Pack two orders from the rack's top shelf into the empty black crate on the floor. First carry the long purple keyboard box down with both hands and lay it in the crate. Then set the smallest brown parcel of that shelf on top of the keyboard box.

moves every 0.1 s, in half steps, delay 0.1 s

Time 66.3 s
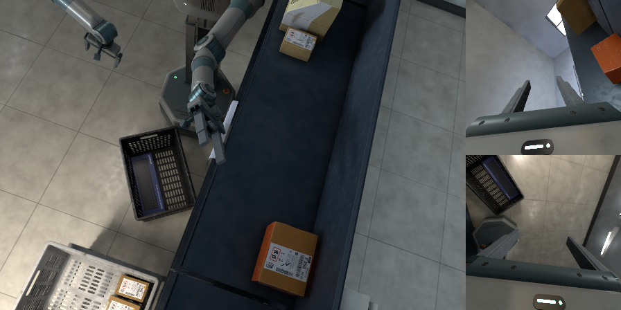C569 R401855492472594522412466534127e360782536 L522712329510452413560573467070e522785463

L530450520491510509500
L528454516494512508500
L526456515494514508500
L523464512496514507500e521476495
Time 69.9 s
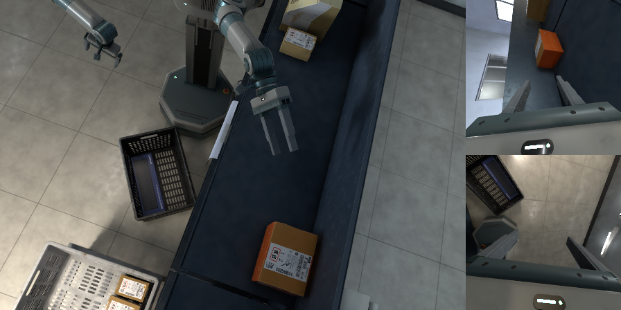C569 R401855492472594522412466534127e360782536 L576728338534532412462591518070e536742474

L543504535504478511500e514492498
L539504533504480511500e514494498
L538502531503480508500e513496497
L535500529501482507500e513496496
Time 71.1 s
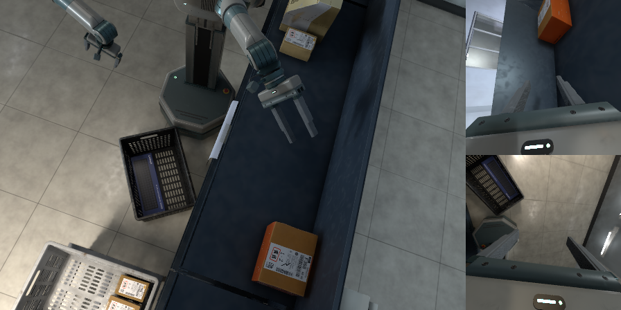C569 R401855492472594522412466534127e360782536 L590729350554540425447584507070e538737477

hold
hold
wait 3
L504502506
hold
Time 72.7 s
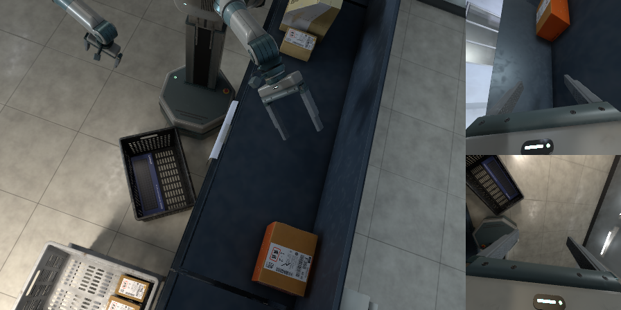C569 R402855492472594522412466534127e360782536 L589730355552546428439579507119e536735479

L481520578514492543500
L482522580516492544500e515464528
L481522582518492545500e521462529
L483518583519492546500e527464527
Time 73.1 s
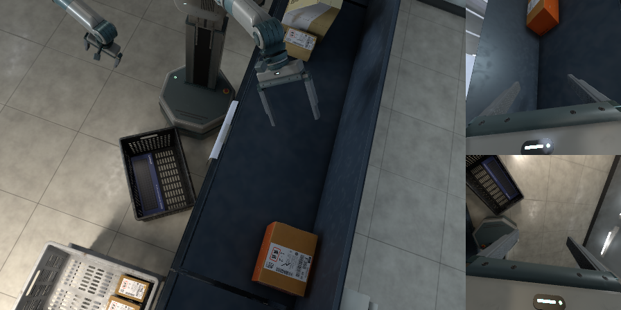C569 R401855492472594522412466534127e360782536 L585734367542563434422562510128e535729485

L483518586520492544500e524466523
L484518588520492544500e524468523
L487518592523492543500e528470525
L489518597524494541500e530468524
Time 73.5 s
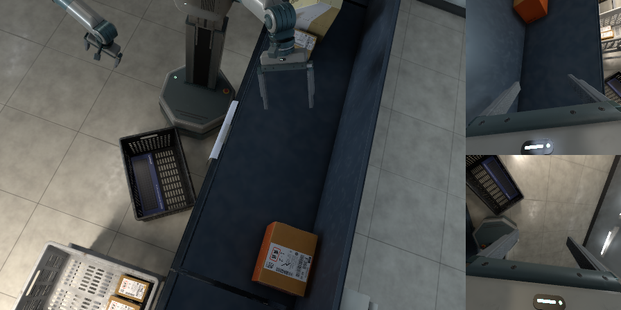C569 R401855492472594522412466534127e360782536 L581737381526578444408538511128e538722491

L491518601527494540500e533468523
L495516607530496538500e533470523
L500514614533496537500e534472522
L506514624536498532500e536474523
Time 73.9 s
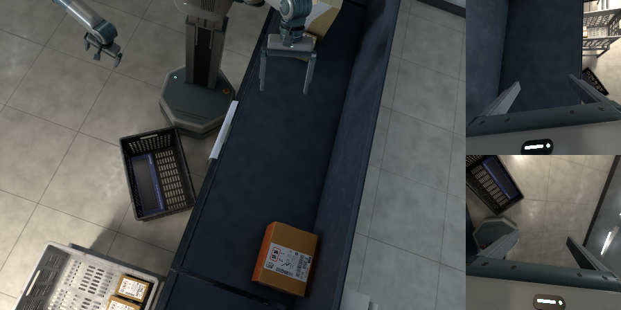C569 R401855492472594522412466534127e360782536 L579740397507590457402513511128e542716497

L514514632540502527500e537476521
L526512639542506519500e537480516
L537510640544510511500e533482510
L548508634545516500500e529490506
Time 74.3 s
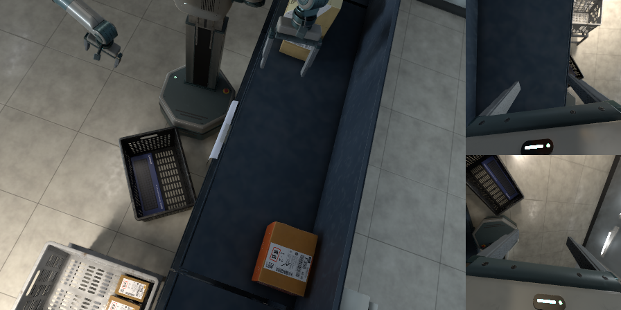C569 R401855492472594522412466534127e360782536 L580743419492597477401494512128e547711502

L557504626544520493500e524494501
L562500608539522486500e517498497
L561498592533522483500e507500495
L555498573527520482500e501502494
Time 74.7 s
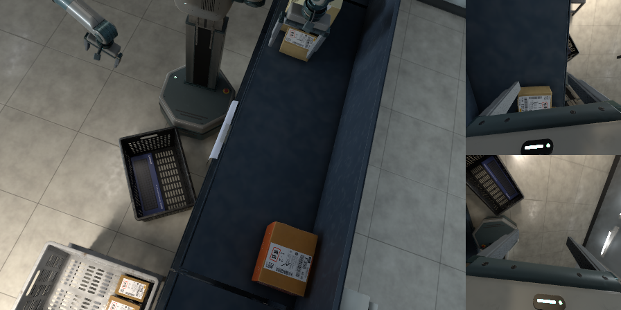C569 R402855492472594522412466534127e360782536 L589744440492600502402492521128e550708505

L548496560522518482500e498504495
L536496543516514486500e496504496
L528496530513510488500e496504494
L518498518
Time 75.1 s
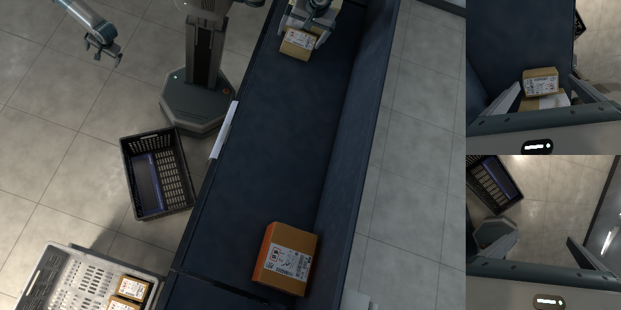C569 R402855492472594522412466534127e360782536 L597743451503599516405498530128e550708506

hold
hold
hold
hold
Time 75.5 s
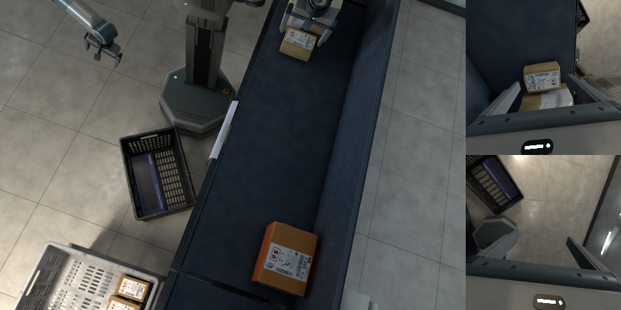C569 R402855492472594522412466534127e360782536 L599743453506598519405500533128e550708505

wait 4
L505516503501502498500
L509534505503504499500
L509548509503504499500
L508552511e478506500
L507550513e479506503
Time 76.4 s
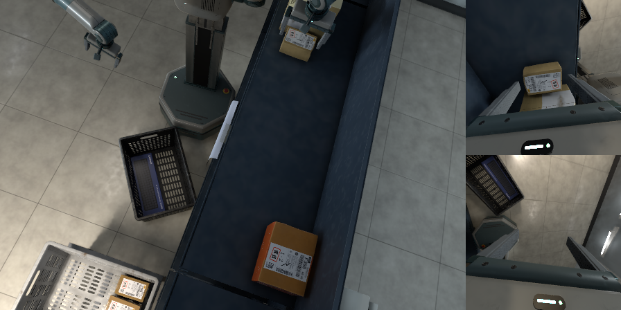C569 R401855492472594522412466534127e360782536 L599748453507598520406500534128e547709505

L507546513e480506503
L507540513e482506500
L508536511e485506499
L506532510e486506497
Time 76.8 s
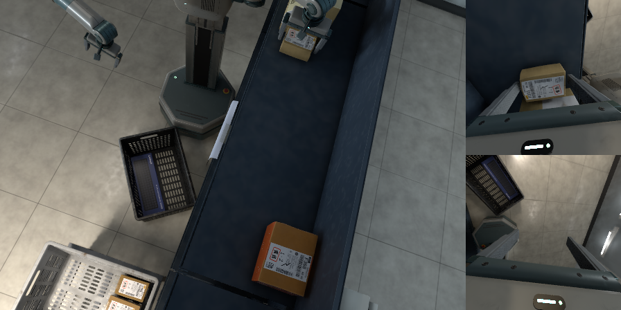C569 R401855492472594522412466534127e360782536 L600756455507598520406500534128e544709506

L505526507e488506496
L504516504e493506496
Le498504495
hold
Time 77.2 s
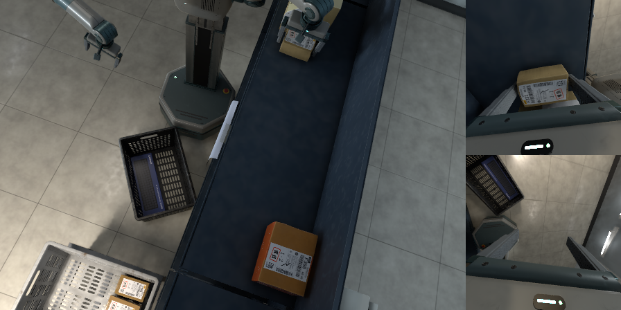C569 R401855492472594522412466534127e360782536 L600761456507598520406500534128e542710506

L503500504500500500497
L503500504500500500496
hold
L504500502500500500497
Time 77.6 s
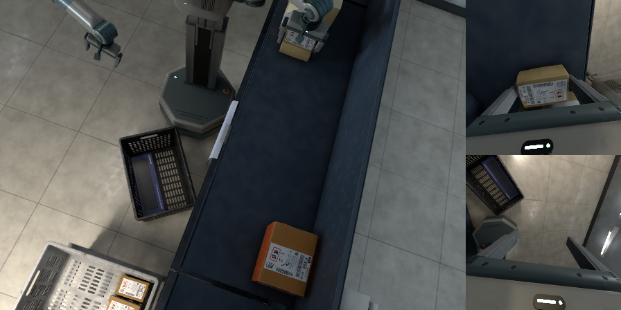C569 R402855492472594522412466534127e360782536 L600761456507598520406500534124e541710506

hold
L504500502500500500497
hold
L503498504500500500497
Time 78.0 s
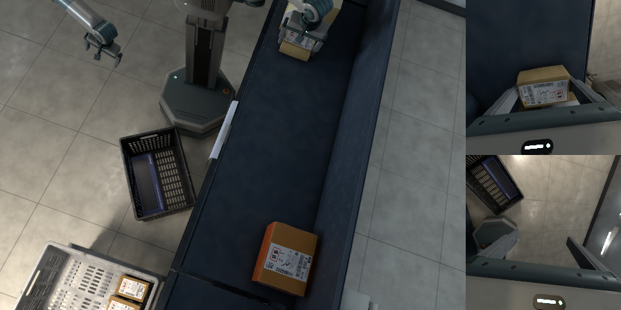C569 R401855492472594522412466534127e360782536 L600761456507598520406500534118e541710506

hold
L503498504500500500497
hold
hold
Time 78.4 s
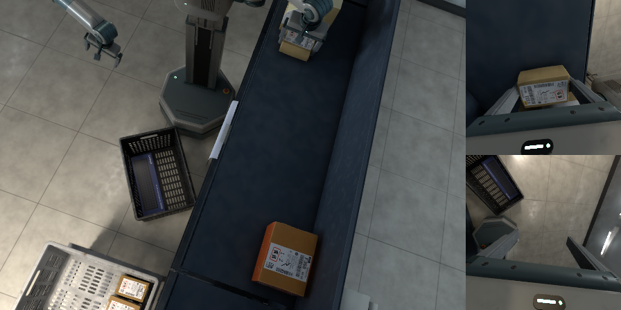C569 R402855492472594522412466534127e360782536 L600761456508598520406500534114e541710506

hold
L505500503500500500497
L504500502500500500496
L504500502500500500508
L503498504500500500508
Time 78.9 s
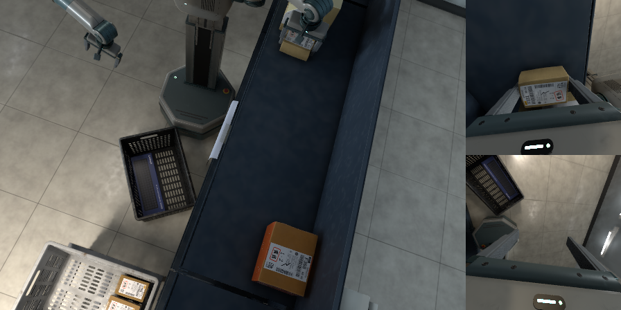C569 R401855492472594522412466534127e360782536 L600761456508598520406500534111e541710506

hold
hold
hold
hold
L501486503
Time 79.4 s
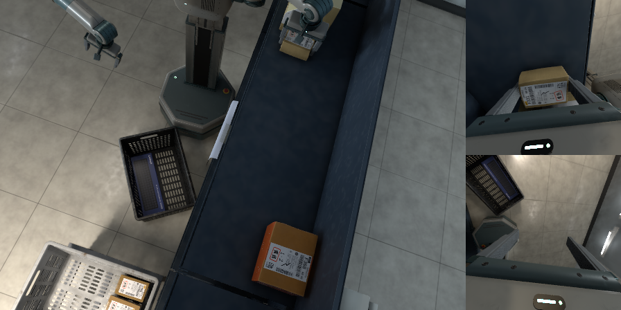C569 R401855492472594522412466534127e360782536 L600761456508598521406500534110e541710506

L495474502497500501500
L484462496496500503500e509496505
L469456491495502506500
L452456480493504510500
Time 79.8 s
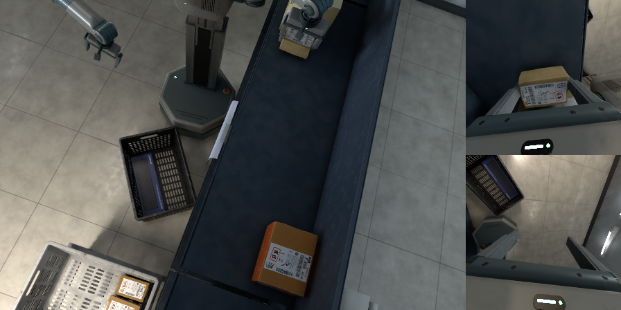C569 R402855492472594522412466534127e360782536 L598757455507598519406500535110e541710507

L438456468489504512500
L423460452485506517500e506500496
L412460440481506520500e512498495
L404462429479508523500e516500490
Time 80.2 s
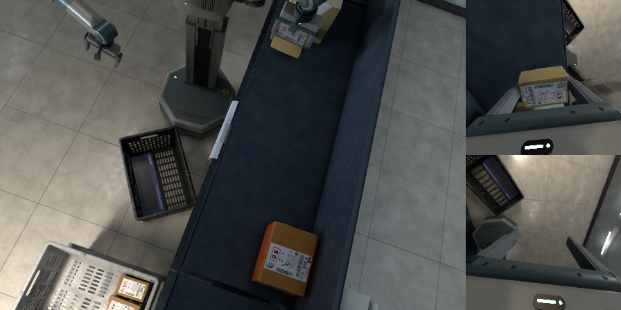C569 R401855492472594522412466534127e360782536 L587750449500599512407496537110e542709508

L399462420476510526500e517502484
L398464414475510528500e518506478
L395466411474510529500e520508474
L393472410475510528500e518514469
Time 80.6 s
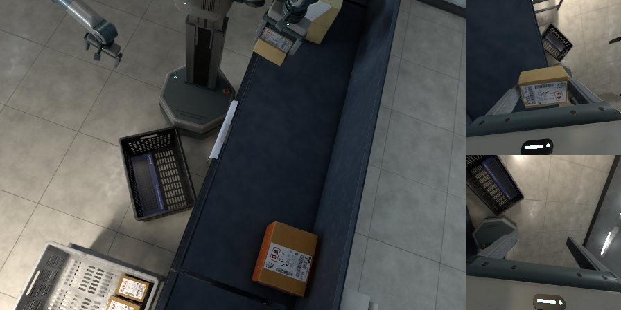C569 R401855492472594522412466534127e360782536 L569744435487599500411488543110e544709507

L391478409476512526500e515518465
L391486409478514522500e509524460
L392496412479514519500e503528454
L394510417484514514500e496534451
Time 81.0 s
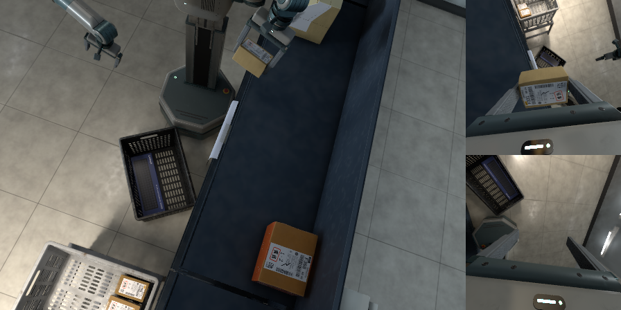C569 R401855492472594522412466534127e360782536 L550740419473596489416483552110e546711502

L398524426487516509500e489542447
L408540438492516503500e482548446
L417554447496516496500e476552445
L429568459502516487500e473560446
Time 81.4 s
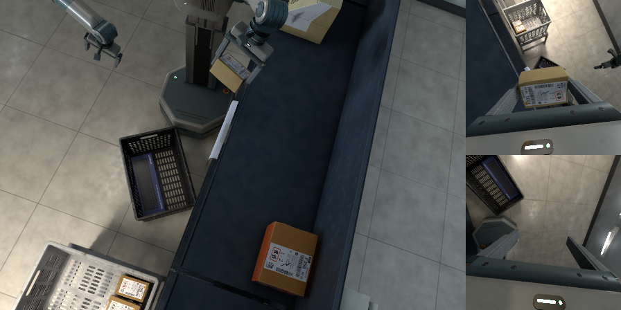C569 R401855492472594522412466534127e360782536 L533745406468594485422483561110e544717494

L436582472505516480500e465564444
L446596484509516473500e457570447
L456604493514514469500e454574450
L467602503515514467500e455572457
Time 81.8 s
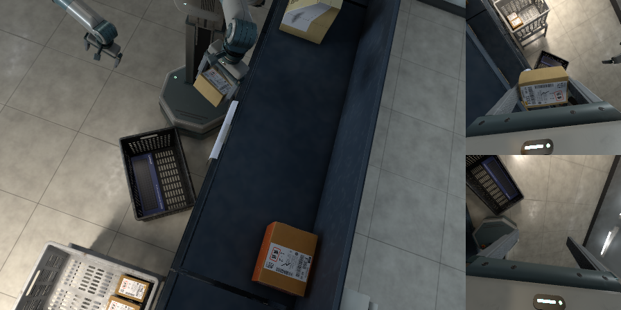C569 R401855492472594522412466534127e360782536 L521759401479597491427490567110e538727486

L479596510516512468500e458570463
L488584514515510470500e464564470
L494572517514508473500e467554472
L496560516512506477500e475550478
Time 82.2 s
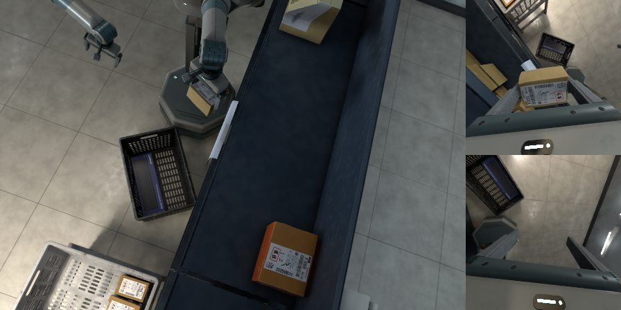C569 R401855492472594522412466534127e360782536 L517776401498600501430498572110e529737481

L499550515510504480500e480544481
L503538513507504486500e486536484
L504528511505502489500e493530487
L504516509504502493500
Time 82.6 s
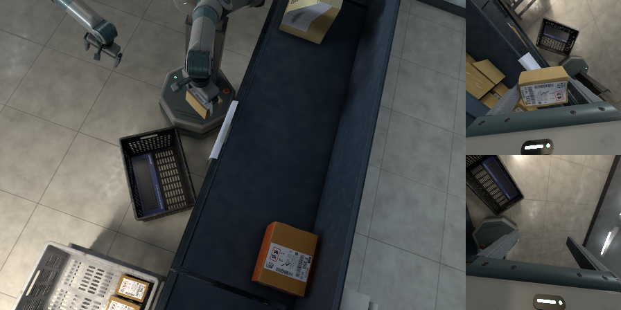C569 R401855492472594522412466534127e360782536 L516784403509599507432501574110e523743480

hold
hold
hold
hold
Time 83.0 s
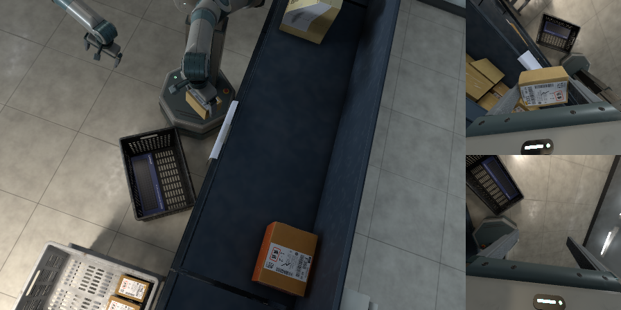C569 R401855492472594522412466534127e360782536 L516786404512599508433502574110e522745479

hold
L504500506
hold
hold
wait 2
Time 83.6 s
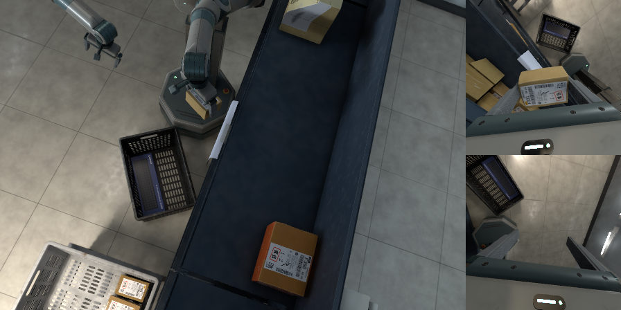C569 R401855492472594522412466534127e360782536 L516786404512599508433502574110e522745479

L491518495498500508500
L474536485498502517500
L457558474495502527500
L446572466494504533500
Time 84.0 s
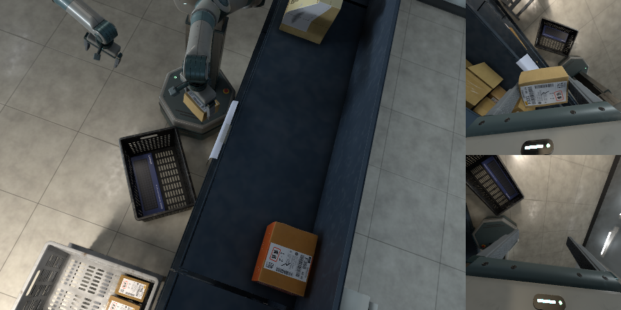C569 R401855492472594522412466534127e360782536 L513789402506600507433499574110e522745479

L436582458494504538500e510528476
L429588455494504542500e515536467
L427590454495504545500e513550462
L425592453494504546500e506564461
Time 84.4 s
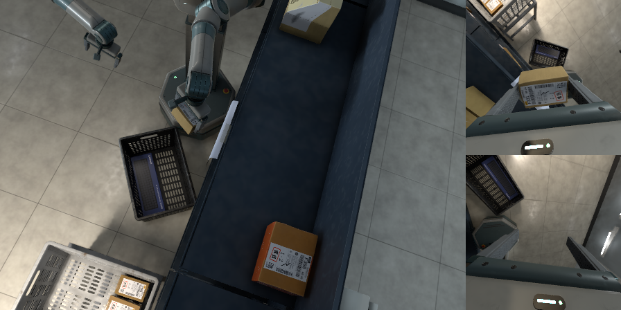C569 R401855492472594522412466534127e360782536 L501804394484599505437486576110e522749476

L429586455493504544500e507570459
L434580458493504541500e507574459
L444568465494504535500e511570461
L455554473494502529500
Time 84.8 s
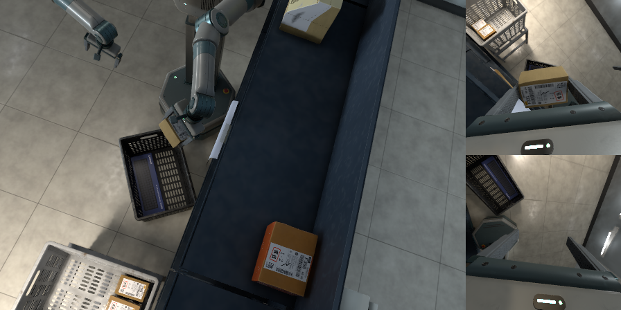C569 R401855492472594522412466534127e360782536 L488819386460592503444473578110e522759471

L472532484497502519500
hold
hold
hold
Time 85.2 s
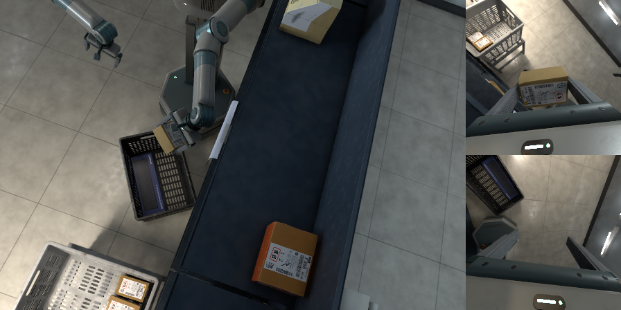C569 R401855492472594522412466534127e360782536 L483825383451587502448469579110e523766467

hold
L503500504
Le499528493
Le493538492
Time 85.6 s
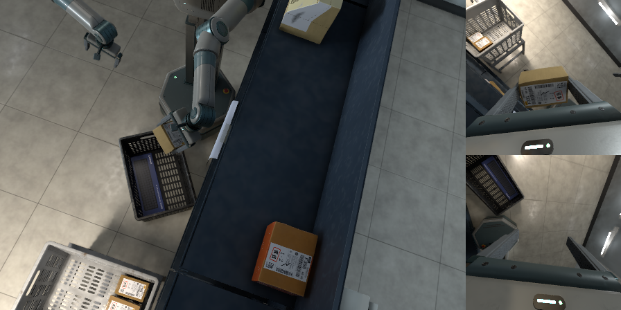C569 R401855492472594522412466534127e360782536 L483825383451587502448469579110e523766467

Le490542493
Le495538493
Le497538492
Le498544490
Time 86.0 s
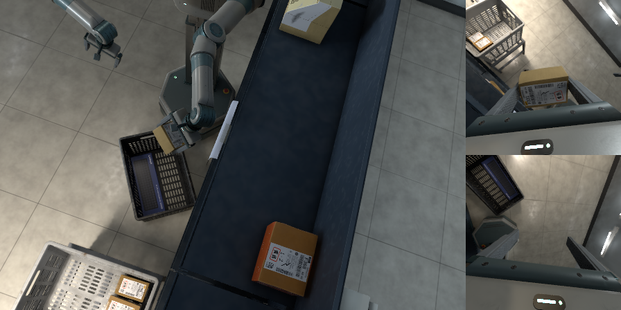C569 R401855492472594522412466534127e360782536 L483825382451587502448469579110e521770467

Le501544489
Le504544488
L504498504e506540488
Le509540487
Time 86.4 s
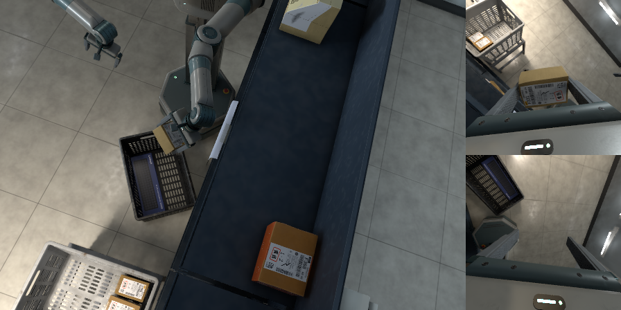C569 R401855492472594522412466534127e360782536 L483825382451587502448469579110e518777467

Le511538488
Le514536485
Le516534486
Le519534485
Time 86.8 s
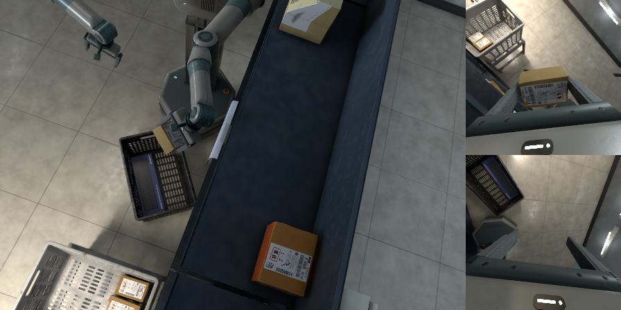C569 R401855492472594522412466534127e360782536 L483825383451587502448469579110e518783466

Le521534486
Le522530484
Le523528485
Le526528484
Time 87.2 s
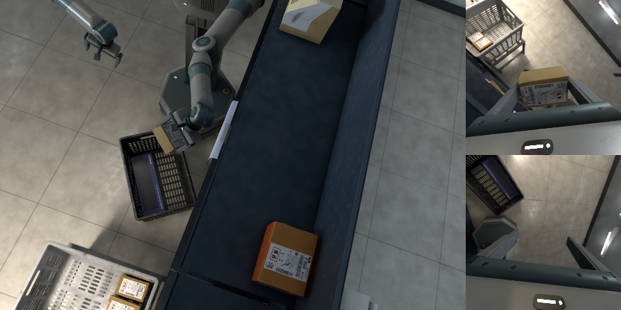C569 R401855492472594522412466534127e360782536 L483825383451587502448469579110e519789464

Le528530485
Le528524485
Le527520487
Le530518486
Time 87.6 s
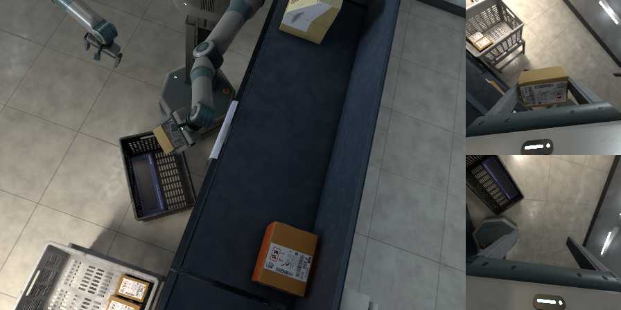C569 R401855492472594522412466534127e360782536 L483825383451587502448469579110e521794462

Le533518483
Le532516485
Le536514482
Le535512484
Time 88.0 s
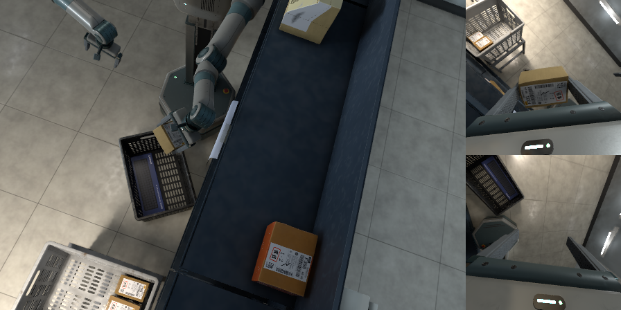C569 R401855492472594522412466534127e360782536 L483825383451587502448469579110e525798460

Le536512487
Le531508487
hold
hold
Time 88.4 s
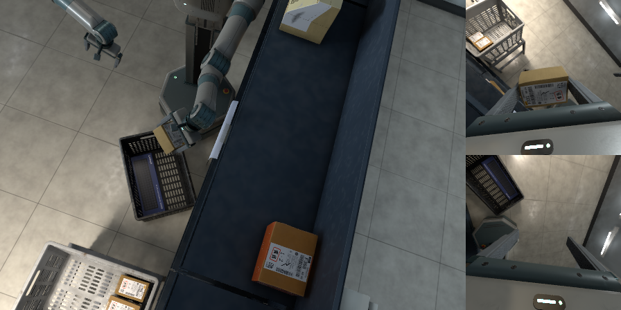C569 R401855492472594522412466534127e360782536 L483825382451587502448469579110e529802458

hold
hold
L499512506496506494500
L496526507492512489500
L492542512488520483500
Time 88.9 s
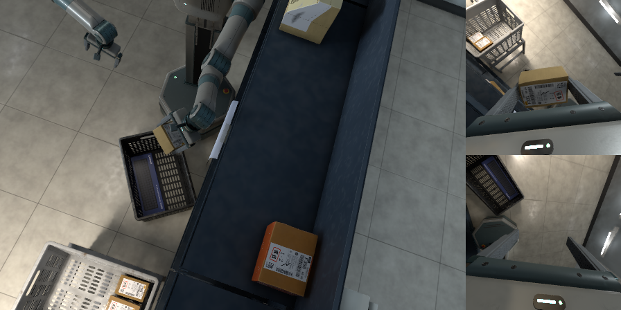C569 R401855492472594522412466534127e360782536 L483826383452588502449470581110e530802458

L489552512487524478500
L486558515484528474500
L485562517482530473500
L486564518480532472500e478532512
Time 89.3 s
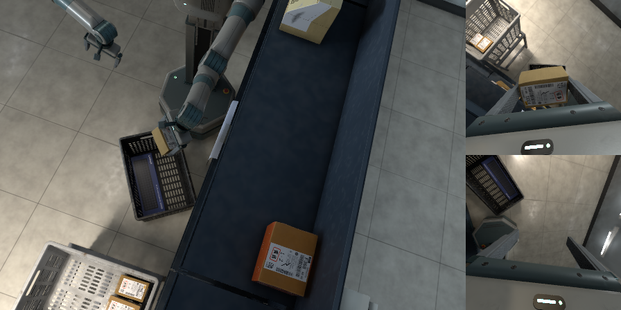C569 R401855492472594522412466534127e360782536 L480835384465594500458484589110e527805460

L486562520480534472500
L486560520482536473500
L485556521483536476500
L482554522483538476500
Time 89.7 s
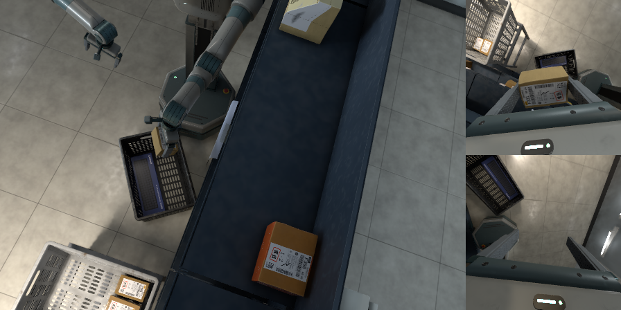C569 R401855492472594522412466534127e360782536 L477847387480598495476500597110e522812463

L481554524482538478500
L480550526484538478500
L482548527484538478500e486546518
L481546529486540479500e499546515
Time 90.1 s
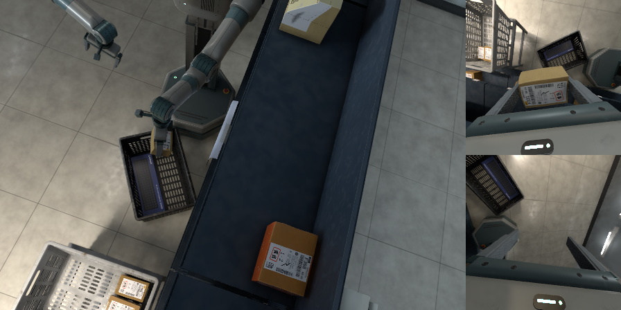C569 R401855492472594522412466534127e360782536 L473856390492599488499512599110e518821467

L478546529485542481500e510546507
L477542531487542482500e519542503
L477540533488544483500e518538505
L475540537489544486500e519536503
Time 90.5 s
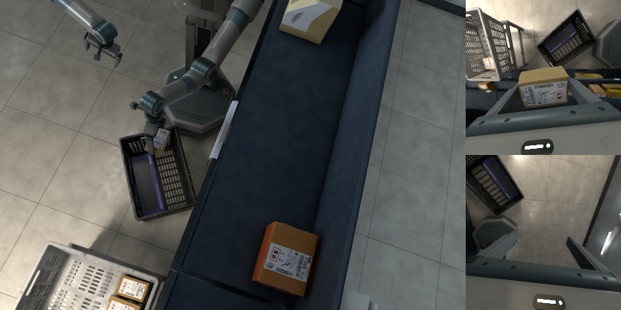C569 R401855492472594522412466534127e360782536 L469864395500598480525519595110e518831469

L474538538491544487500e515534505
L473534540493544487500
L471532544494546490500
L470526545494546490500e512528506
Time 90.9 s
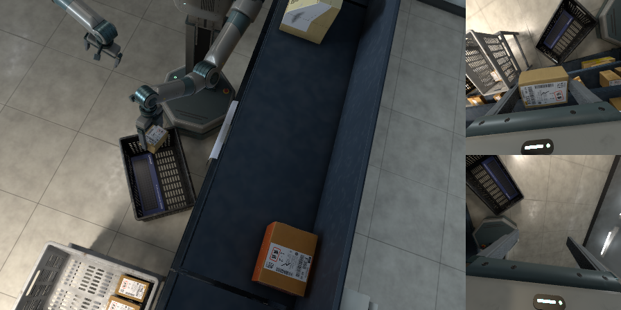C569 R401855492472594522412466534127e360782536 L464871401503597474551521583110e522838470

L471526548496546491500e516524504
L472524551497546492500e514520503
L471522553499548493500e510522507
L469518556501548494500e513514502
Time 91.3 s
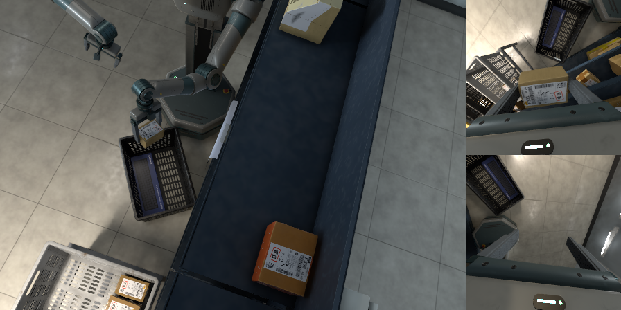C569 R401855492472594522412466534127e360782536 L458876409500596471573520565110e524844471

L468514558503548495500e515506497
L467512560504548497500e514502494
L468510562505546498500e516496490
L471506562507544499500e512494490
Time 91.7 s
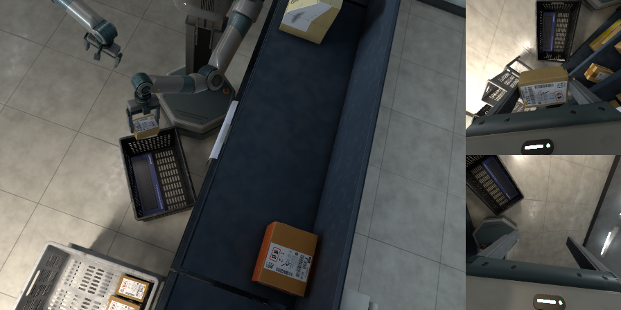C569 R401855492472594522412466534127e360782536 L452879418495596472589517542110e527847471

L476504557507540499500e508488488
L477500549507534499500e508484488
L484498541507528499500e503484490
L490498529e501488494
